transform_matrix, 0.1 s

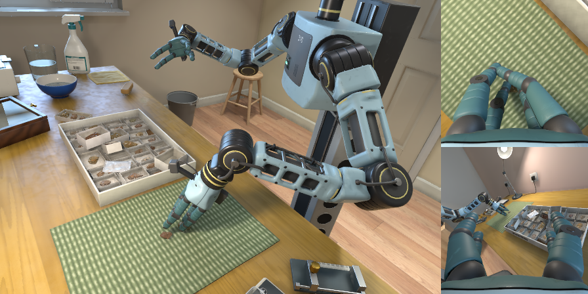R 500 -117 249, 15 98 -13, 92 -18 -36, 112, tips 19 -66 131, 19 66 131, -19 66 131, -19 -66 131. L 430 407 37, 46 -7 -88, -18 -98 -2, 0, tips 19 -20 124, 19 -30 140, -19 -14 140, -19 11 140. Camera 409 887 531, -9 -84 -53, -99 4 10
right matrix: 0.374 0.916 0.146 0.500 0.066 -0.183 0.981 -0.117 0.925 -0.357 -0.129 0.249; gripper: 0.112; thumb: 0.019 -0.066 0.131; index: 0.019 0.066 0.131; middle: -0.019 0.066 0.131; ring: -0.019 -0.066 0.131
left matrix: 0.868 -0.180 0.463 0.430 -0.167 -0.984 -0.069 0.407 0.468 -0.018 -0.884 0.037; gripper: 0.000; thumb: 0.019 -0.020 0.124; index: 0.019 -0.030 0.140; middle: -0.019 -0.014 0.140; ring: -0.019 0.011 0.140

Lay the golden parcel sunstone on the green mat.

right matrix: 0.373 0.916 0.146 0.500 0.065 -0.183 0.981 -0.117 0.926 -0.356 -0.128 0.249
left matrix: 0.868 -0.174 0.464 0.430 -0.162 -0.985 -0.067 0.407 0.469 -0.017 -0.883 0.034; thumb: 0.019 -0.027 0.118; index: 0.019 -0.023 0.140; middle: -0.019 0.004 0.136; ring: -0.019 -0.006 0.135
